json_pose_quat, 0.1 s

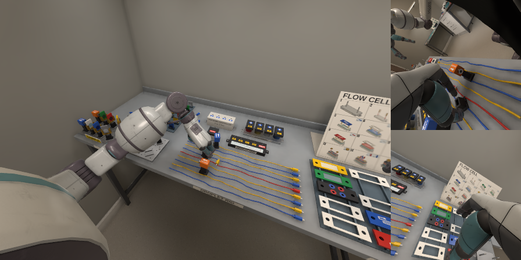R 629 -230 222, 0 0 -100, 100 0 0, 119, tips 21 -14 152, 30 130 154, 6 130 155. L 603 291 40, 32 -12 -94, 27 96 -3, 19, tips 21 -30 153, 23 -86 155, 9 -54 93. Base. Head 36 40. Camera 198 50 561, 62 45 -64, 59 -81 0
{"right": {"position": [0.629, -0.230, 0.222], "rotation": [0.000, 0.707, 0.707, 0.000], "gripper": 0.119, "thumb": [0.021, -0.014, 0.152], "index": [0.030, 0.130, 0.154], "middle": [0.006, 0.130, 0.155]}, "left": {"position": [0.603, 0.291, 0.040], "rotation": [0.169, 0.134, 0.976, -0.036], "gripper": 0.019, "thumb": [0.021, -0.030, 0.153], "index": [0.023, -0.086, 0.155], "middle": [0.009, -0.054, 0.093]}, "base": [0.000, 0.000, 0.000], "head": [0.628, 0.699]}

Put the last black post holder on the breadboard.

{"left": {"position": [0.603, 0.291, 0.031], "gripper": 0.013, "thumb": [0.021, -0.035, 0.153], "index": [0.023, -0.082, 0.155], "middle": [0.009, -0.054, 0.092]}}
